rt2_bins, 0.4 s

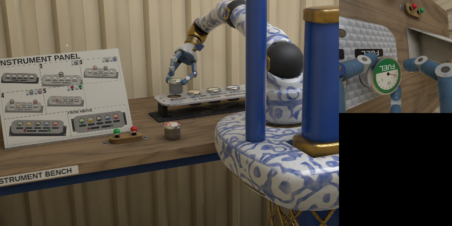R 586 140 141, -45 63 -64, 52 76 38, 50, tips 0 -38 147, 18 11 142, -34 21 147. Base. Camera -1226 777 554, 91 -31 -28, -33 -94 -4

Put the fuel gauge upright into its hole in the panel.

0 132 132 117 128 128 129 193 128 128 128 128 128 128 128 128 128 128 128 128
